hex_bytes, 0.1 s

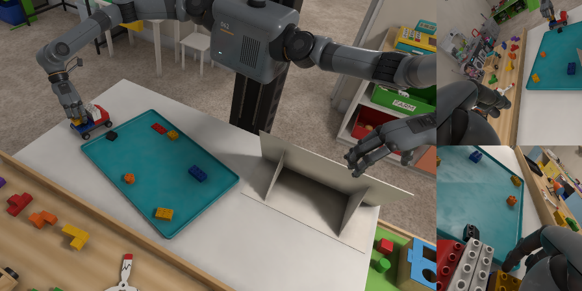R -452 770 838, 2 100 -3, 56 -3 -83, 26, tips 17 17 123, 26 75 125, 6 44 74, -13 40 66. L 371 446 405, 0 100 0, 100 0 4, 96, tips 17 13 122, 29 -106 123, 6 -107 125, -18 -107 121. Base. Camera 1607, 6 72 69, 100 -8 0

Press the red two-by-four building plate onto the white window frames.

8008017F4800800800BA3800800800800800800800800800800800800800800800800800800000800800800800800800800800800800800800800800800
